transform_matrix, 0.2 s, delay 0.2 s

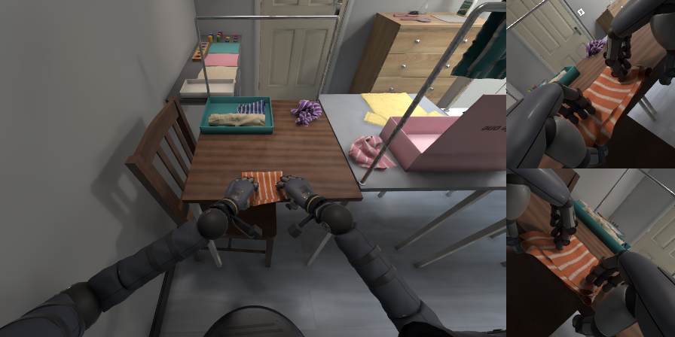R 500 -139 782, 41 17 -90, 82 36 44, 50, tips 15 14 124, 21 79 125, 4 80 125, -12 78 122, -27 81 109. L 506 -25 781, 41 -22 -89, -78 42 -46, 47, tips 15 -16 124, 21 -78 125, 4 -79 125, -13 -78 122, -27 -79 109. Base. Head -4 48. Camera 129 -6 1347, 67 -5 -74, -7 -100 0
right matrix: -0.398 0.821 0.409 0.500 0.917 0.358 0.174 -0.139 -0.004 0.444 -0.896 0.782; gripper: 0.050; thumb: 0.015 0.014 0.124; index: 0.021 0.079 0.125; middle: 0.004 0.080 0.125; ring: -0.012 0.078 0.122; little: -0.027 0.081 0.109
left matrix: -0.476 -0.780 0.406 0.506 -0.880 0.422 -0.220 -0.025 0.000 -0.461 -0.887 0.781; gripper: 0.047; thumb: 0.015 -0.016 0.124; index: 0.021 -0.078 0.125; middle: 0.004 -0.079 0.125; ring: -0.013 -0.078 0.122; little: -0.027 -0.079 0.109
base: 0.000 0.000 0.000
head: -0.071 0.838

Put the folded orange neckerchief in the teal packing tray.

right matrix: -0.398 0.793 0.461 0.495 0.917 0.345 0.199 -0.135 -0.001 0.502 -0.865 0.783; gripper: 0.037; thumb: 0.015 0.020 0.124; index: 0.021 0.072 0.125; middle: 0.004 0.072 0.125; ring: -0.012 0.072 0.121; little: -0.027 0.074 0.109
left matrix: -0.475 -0.751 0.459 0.500 -0.880 0.407 -0.245 -0.026 -0.003 -0.520 -0.854 0.782; gripper: 0.027; thumb: 0.016 -0.032 0.122; index: 0.021 -0.069 0.124; middle: 0.004 -0.075 0.124; ring: -0.013 -0.072 0.122; little: -0.027 -0.074 0.109
